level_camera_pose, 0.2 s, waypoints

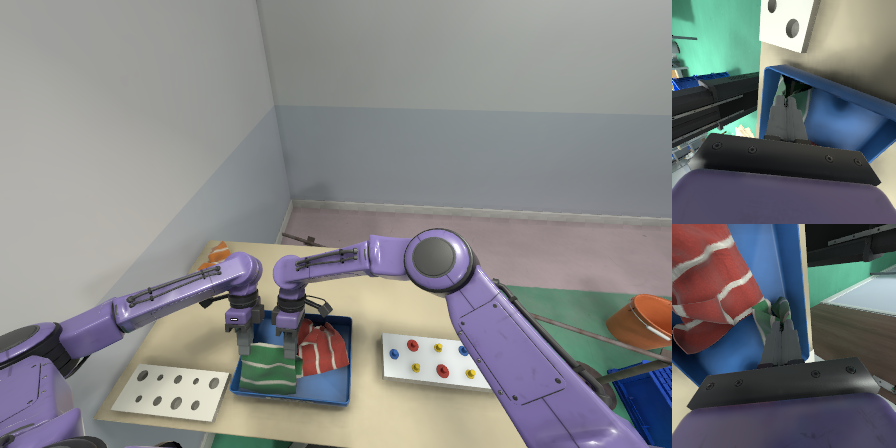R -115 629 184, -5 81 -58, -7 -58 -81, 4. L -231 629 192, -2 81 -59, 7 59 81, 3. Base. Head 3 44. Camera 1537, 0 70 72, 100 0 0
R471657296495581442493442419004 L442657298498581441507559581003 B500500500 E500500

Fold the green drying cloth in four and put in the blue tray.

R472661300496585448492448415001 L442661302499585447507553585001
